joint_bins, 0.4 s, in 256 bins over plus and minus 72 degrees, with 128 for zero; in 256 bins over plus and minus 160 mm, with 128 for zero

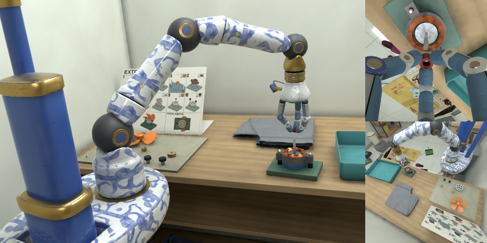R joints 26 42 -30 71 20 72 1, 462 -381 152, -2 0 -100, 55 -84 -1, 12, tips 0 -14 146, 12 7 146, -12 7 146. Torso joints 483. Base. Camera -686 -712 595, 80 52 -32, 51 -85 -10

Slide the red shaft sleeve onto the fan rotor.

127 129 127 130 130 125 127 0 128 128 128 128 128 128 128 128 128 128 128 128 128
